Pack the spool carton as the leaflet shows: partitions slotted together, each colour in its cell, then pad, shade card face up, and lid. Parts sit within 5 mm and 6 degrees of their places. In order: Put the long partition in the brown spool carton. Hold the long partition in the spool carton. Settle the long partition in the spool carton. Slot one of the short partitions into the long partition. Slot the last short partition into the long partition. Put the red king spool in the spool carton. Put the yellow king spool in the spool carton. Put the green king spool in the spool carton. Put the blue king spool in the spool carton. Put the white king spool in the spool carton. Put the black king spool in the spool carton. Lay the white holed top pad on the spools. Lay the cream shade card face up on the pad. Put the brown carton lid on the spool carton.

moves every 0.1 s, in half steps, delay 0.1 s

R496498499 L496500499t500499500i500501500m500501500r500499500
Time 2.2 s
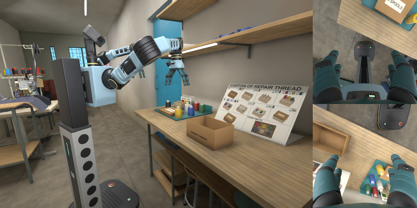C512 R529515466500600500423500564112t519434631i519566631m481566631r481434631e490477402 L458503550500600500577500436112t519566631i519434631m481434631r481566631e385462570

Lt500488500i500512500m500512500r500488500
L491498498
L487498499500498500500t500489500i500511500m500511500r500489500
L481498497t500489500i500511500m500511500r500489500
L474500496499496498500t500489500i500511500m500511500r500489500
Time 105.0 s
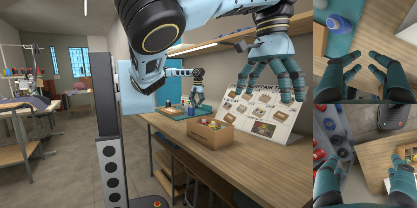C512 R567515340500600500479500598112t519434631i519566631m481566631r481434631e498478313 L569556510496600507571507430016t518516631i519484631m481484631r481516631e507499548

L489506592503534505500
L490506589503534505500
L490506587503532505500
L489506584503532505500
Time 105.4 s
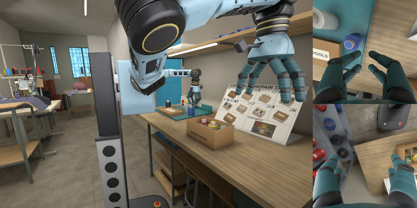C512 R567515340500600500479500598112t519434631i519566631m481566631r481434631e498478313 L567557525495599509556511418016t518516631i519484631m481484631r481516631e501500552

L489506569501526504500
L491504552501518502500
L494502531502510501500
hold
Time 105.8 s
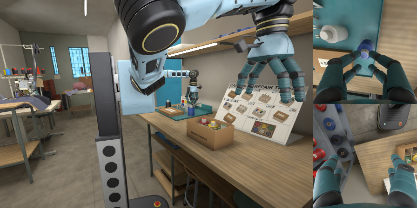C512 R567515340500600500479500598112t519434631i519566631m481566631r481434631e498478313 L566558534494599510545512412016t518516631i519484631m481484631r481516631e497500554

L499500502502502499500
hold
hold
hold
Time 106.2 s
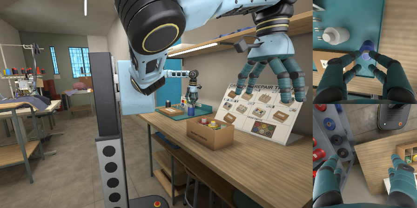C512 R567515340500600500479500598112t519434631i519566631m481566631r481434631e498478313 L566558535494599511544513411016t518516631i519484631m481484631r481516631e497500554

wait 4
L498506499
L498514499
L498528499
L498536501498500501500
L498534501
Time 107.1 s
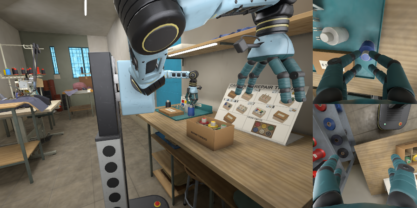C512 R567515340500600500479500598112t519434631i519566631m481566631r481434631e498477313 L566560535494599511544513411016t518516631i519484631m481484631r481516631e497501554

L498526501
L498516501499500498500
hold
hold
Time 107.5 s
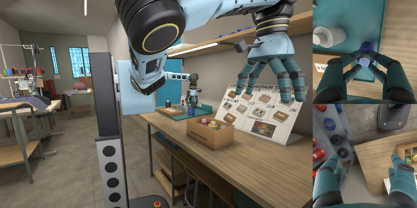C512 R567515340500600500479500598112t519434631i519566631m481566631r481434631e498478313 L566565535494599510544512411016t518516631i519484631m481484631r481516631e497503554

Lt500495500i500505500m500504500r500496500
hold
Lr500496500
Lt500495500i500505500m500504500r500496500
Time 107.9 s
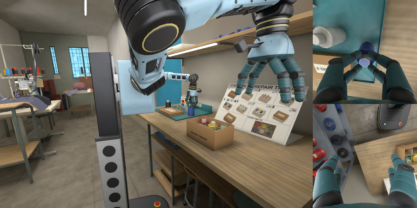C512 R567515340500600500479500598112t519434631i519566631m481566631r481434631e498477313 L566566535494599510545512411008t518512631i519487631m481487631r481513631e497503554

Lt500495500i500505500m500504500r500496500
Li500505500m500504500r500496500
Lt500496500i500505500m500504500r500496500
Li500504500m500504500r500495500
